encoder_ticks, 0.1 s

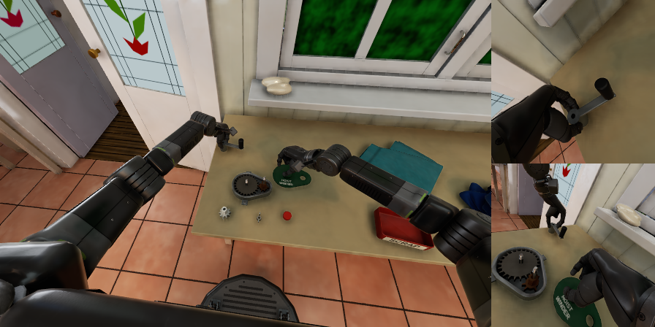R joints 52 36 -72 86 56 -35 24, 532 -73 85, 1 28 -96, 86 49 15, 15, tips 15 25 124, 15 67 125, 6 44 74, -10 40 66, -21 39 60. L joints 56 14 -49 39 40 -44 9, 675 184 40, 0 0 -100, -99 17 0, 24, tips 16 -27 124, 24 -65 125, 7 -66 125, -10 -43 56, -22 -42 51. Torso joints 334. Base. Head 7 51. Camera 76 9 679, 61 8 -79, 12 -99 0
2636,2456,1234,3032,2680,1652,2323,15,15,25,124,15,67,125,6,44,74,-10,40,66,-21,39,60,2683,2203,1489,2488,2508,1549,2150,24,16,-27,124,24,-65,125,7,-66,125,-10,-43,56,-22,-42,51,334,0,0,2048,2127,2628

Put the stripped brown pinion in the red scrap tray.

2565,2450,1305,3101,2505,1608,2536,16,15,25,124,14,69,125,6,44,74,-10,40,66,-22,39,60,2682,2203,1488,2486,2508,1550,2149,9,19,-57,113,22,-52,121,6,-51,119,-10,-43,55,-21,-41,52,334,0,0,2048,2126,2628
